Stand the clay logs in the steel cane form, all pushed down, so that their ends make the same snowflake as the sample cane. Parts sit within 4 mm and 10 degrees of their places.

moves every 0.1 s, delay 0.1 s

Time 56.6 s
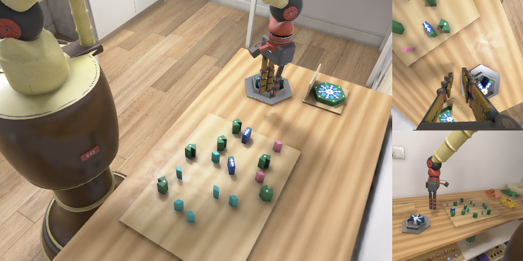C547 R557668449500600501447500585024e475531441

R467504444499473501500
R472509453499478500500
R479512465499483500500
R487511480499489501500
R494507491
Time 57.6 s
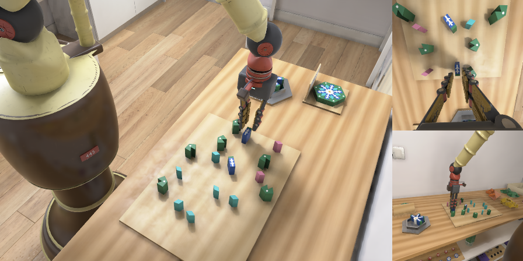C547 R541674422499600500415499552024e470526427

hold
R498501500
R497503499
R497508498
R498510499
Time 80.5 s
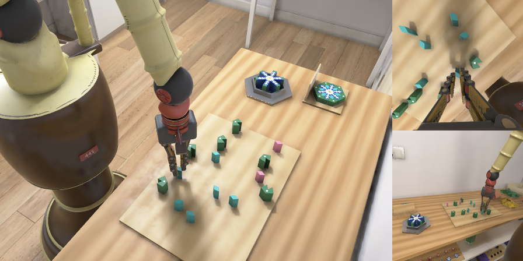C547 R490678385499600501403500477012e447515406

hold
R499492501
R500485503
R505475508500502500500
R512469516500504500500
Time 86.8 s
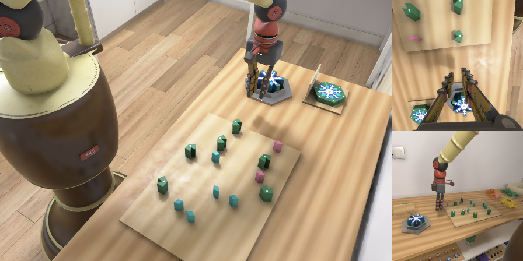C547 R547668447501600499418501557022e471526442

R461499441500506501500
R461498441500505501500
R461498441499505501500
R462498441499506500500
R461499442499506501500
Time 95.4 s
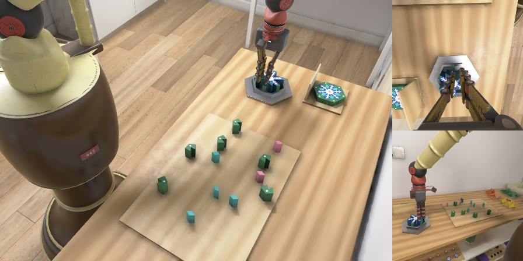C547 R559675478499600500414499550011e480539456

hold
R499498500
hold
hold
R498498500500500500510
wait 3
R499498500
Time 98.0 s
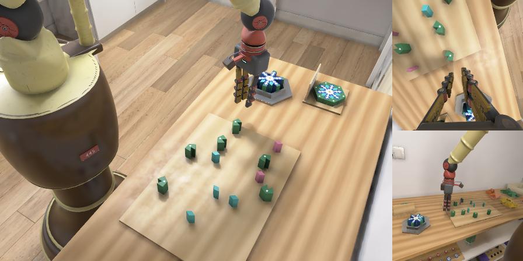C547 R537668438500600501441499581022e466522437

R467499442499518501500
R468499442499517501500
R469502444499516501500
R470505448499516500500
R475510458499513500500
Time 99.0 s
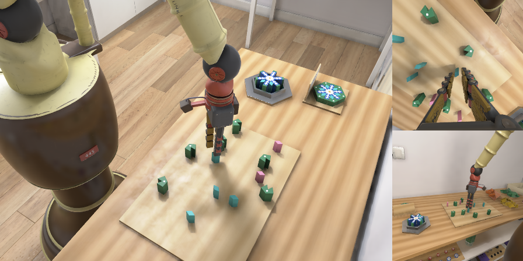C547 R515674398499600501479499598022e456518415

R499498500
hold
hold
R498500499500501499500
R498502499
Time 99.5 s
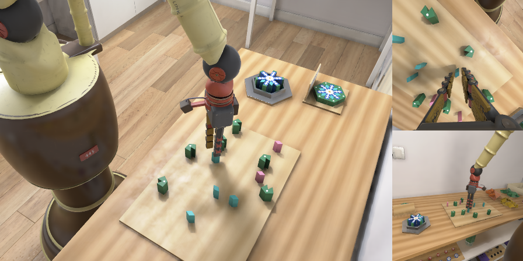C547 R515674398499600500479499598022e457518415

R498505499500501500500
R499506500
R498506500
R498504500
R498502500
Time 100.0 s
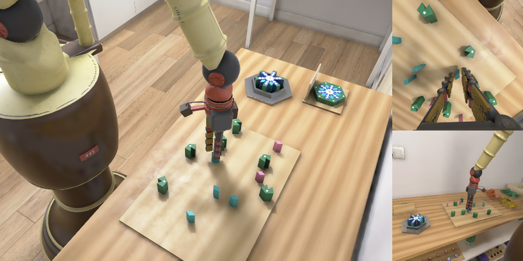C547 R515677398499600500480499598022e458520414

hold
R499498500
hold
hold
R499499500500500500478
Re506499498
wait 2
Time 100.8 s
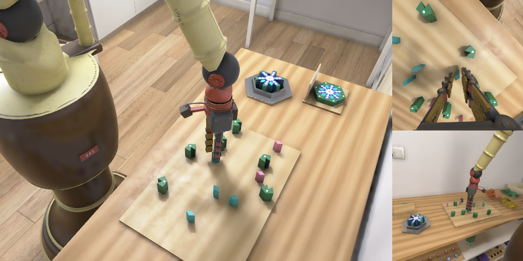C547 R515678398499600500480499598022e459521414

R498498500
hold
hold
hold
hold
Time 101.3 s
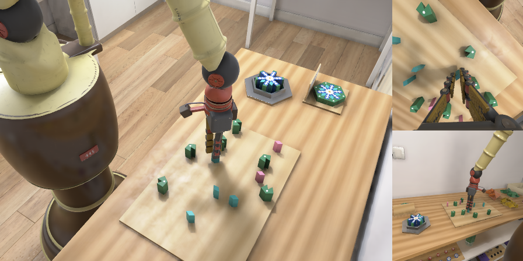C547 R514678398499600500480499598012e459520414

hold
hold
hold
R499492500
R499485500
R501475503
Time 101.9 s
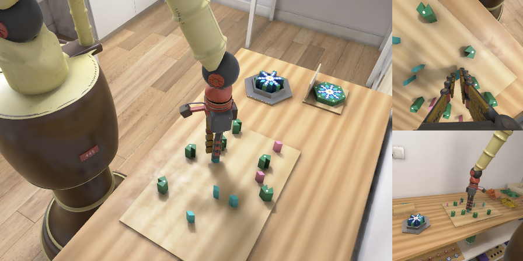C547 R514677398499600500480499598011e459520414

R502469508500501500500
R508467520
R514471532500502500500
R521481545500503500500
R526489554500504500500
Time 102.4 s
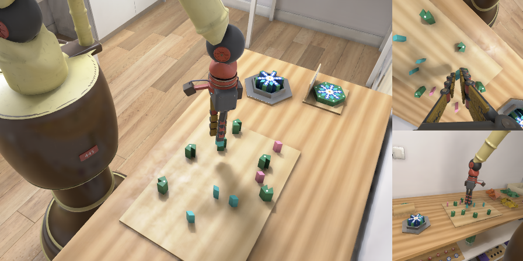C547 R518664405500600500482500598011e453513420

R527496560501503500500
R528498561501503500500
R528498561501504500500
R529498561501504500500
R528498562502504499500
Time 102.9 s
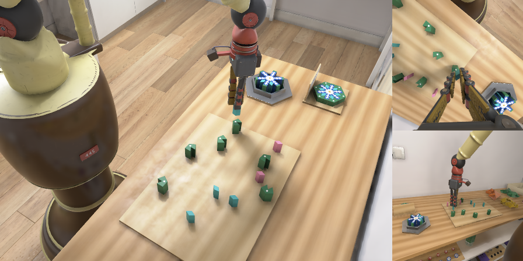C547 R532662434499600499488501599011e460516434

R528499562502503499500
R529498562501503499500
R529499561501504500500
R528499559501504500500
R525502555501503499500
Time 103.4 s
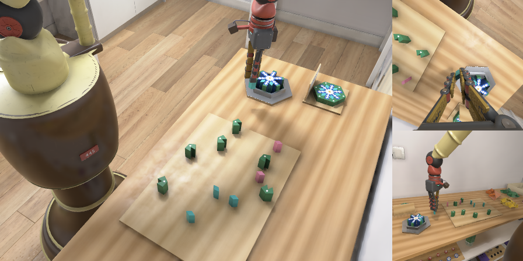C547 R548662465498600499494501600011e469524449

R521504546501503499500
R515506534
R509505519
R503504509
R500501502
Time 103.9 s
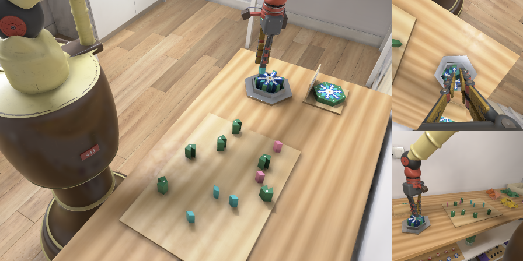C547 R558665486498600499498501600011e476534460

hold
hold
hold
R499501500500503499500
R499503499500504499500
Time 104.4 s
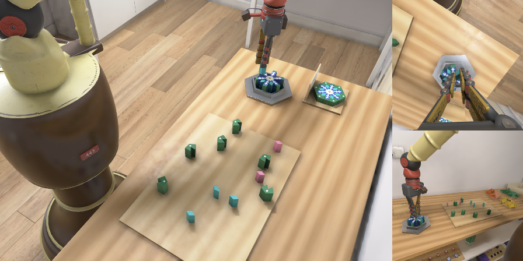C547 R558665486499600500499500600011e476535460

R499505499
R499505499500501500500
R498507500
R498508500
R499509500
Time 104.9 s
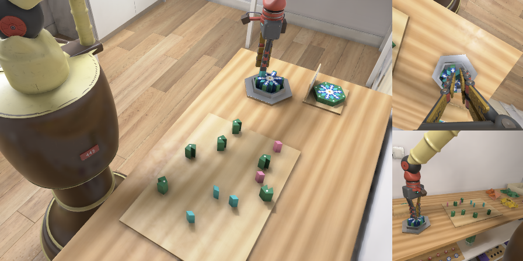C547 R558669486499600500502500600011e477536460

R500508500
R499508500
R499508500
R499507500
R499506500
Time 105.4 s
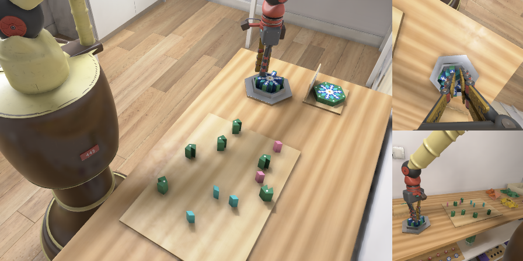C547 R559674486499600500502500600011e479539461

hold
R499500499
hold
hold
hold
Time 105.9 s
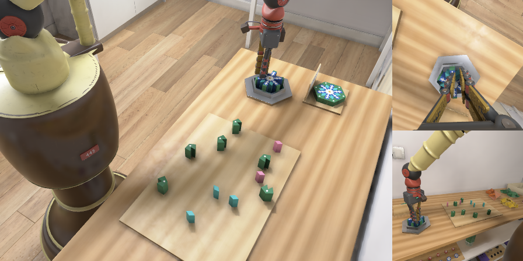C547 R559676486499600500502500600011e480541461

R499498501500500500510
hold
hold
hold
R498497499
hold
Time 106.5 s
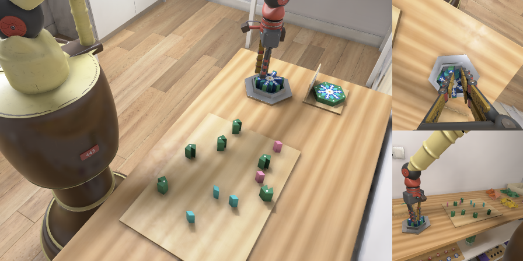C547 R559676486499600500502500600022e480541461

hold
hold
hold
hold
hold
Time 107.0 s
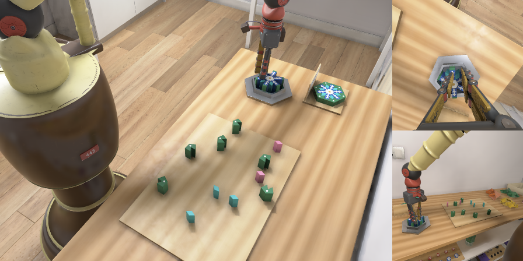C547 R559676486499600500502500600022e480541461

hold
R498493499
R496487495
R492480486
R487479474
R481483460
R476490449
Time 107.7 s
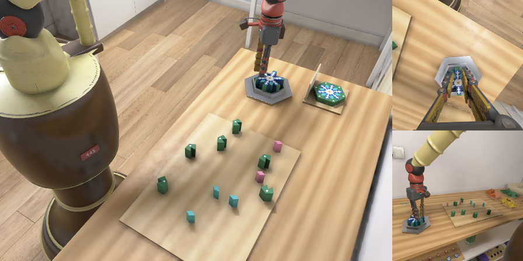C547 R556670481499600500502500600022e476535458

R473496442500500500500
R473497440
R471498439
R471498439499499500500
R471498438
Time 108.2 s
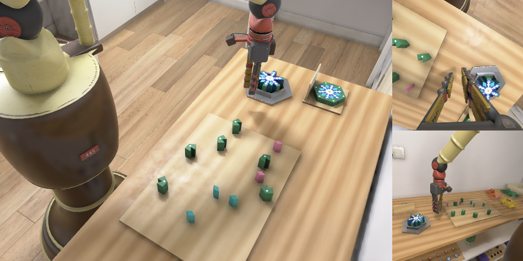C547 R544668453500600501502499600022e469524443

R471498438
R471499438
R471499438499499501500
R471499438
R472498438
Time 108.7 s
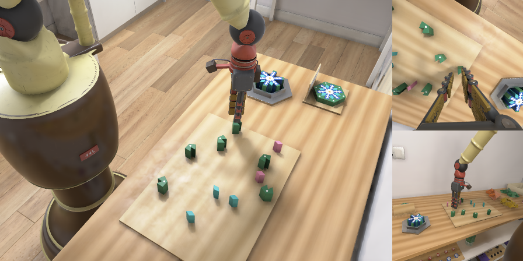C547 R530668422500600501501499600022e461518427

R472498438
R472498438
R471498438
R471499438498499500500
R471498438
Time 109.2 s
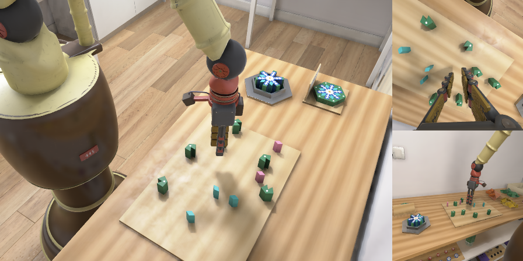C547 R516668391500600502501498600022e453516412

R471499439
R473501440
R474505443499500501500
R479509453
R484512465
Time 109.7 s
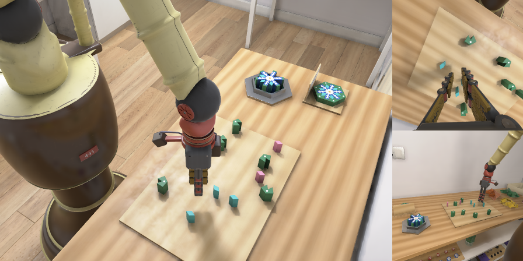C547 R502669361500600501500499600022e447517396

R491511480
R495507491
R498502497
hold
hold
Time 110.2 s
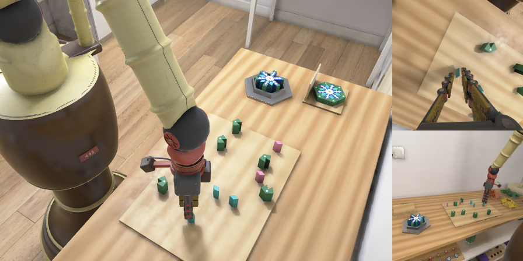C547 R497674351499600501500499600022e447520390

hold
R500500500
R500502501
R499505501
R499507501
R498507500
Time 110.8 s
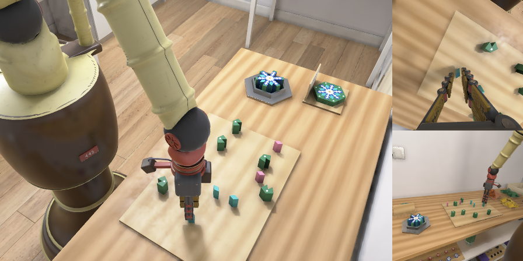C547 R498675351499600500500500600022e448521390

R498506500
hold
hold
hold
hold
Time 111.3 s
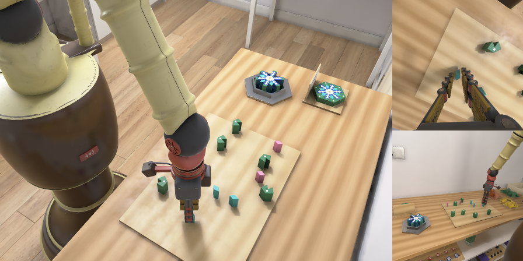C547 R498678351499600500500500600022e449523389

R499499500500500500478
Re505500497
hold
hold
hold
hold
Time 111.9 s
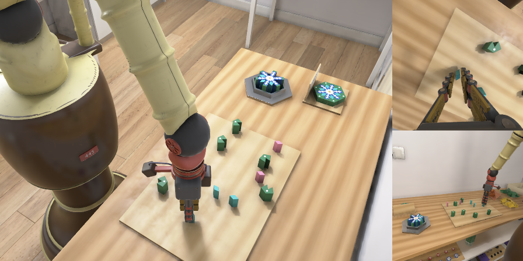C547 R498678351499600500500500600019e449523389

hold
R499498500
hold
hold
hold
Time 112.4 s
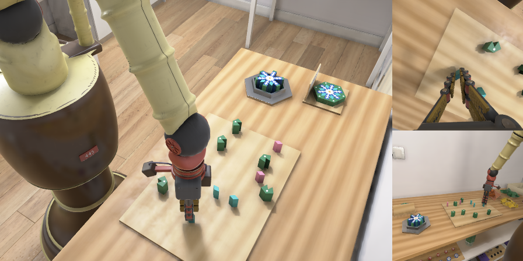C547 R498678351499600500500500600012e449523389

hold
R499492501
R500485503
R504475509
R508469519
R517467533
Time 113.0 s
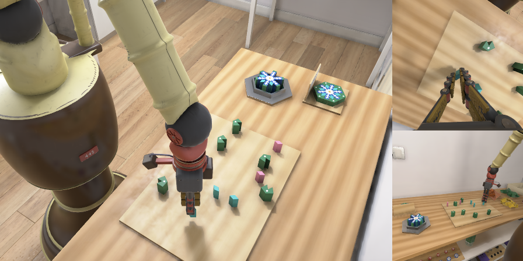C547 R499672353500600500500500600012e448520391

R524471544
R530481553
R532490557
R533496559
R533498559
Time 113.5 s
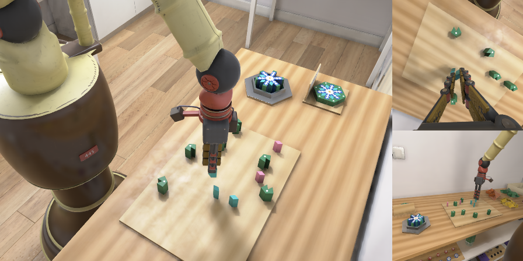C547 R513662377499600499500501600012e449513406

R532499560
R533499560
R533499560
R534499560
R533499559
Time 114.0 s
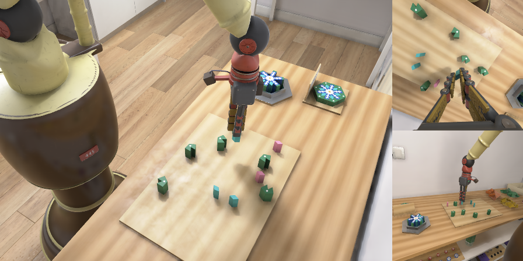C547 R530661407499600499500501600012e458516420

R533499559
R533498559
R533498560
R533499560
R533499560
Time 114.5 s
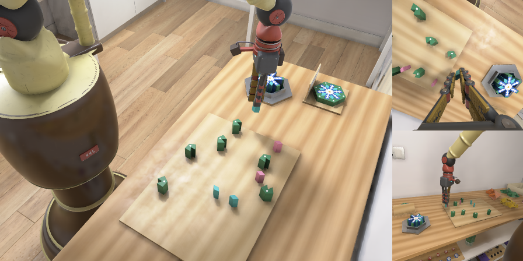C547 R548661437499600499500501600012e468522434

R533499559
R533499559
R531500557
R530501554
R524504544
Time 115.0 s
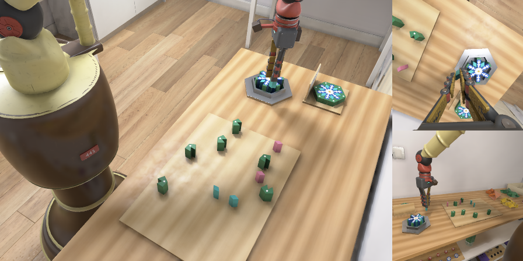C547 R565662466498600499500501600012e478533449

R518506533
R509506519
R504504509
hold
hold
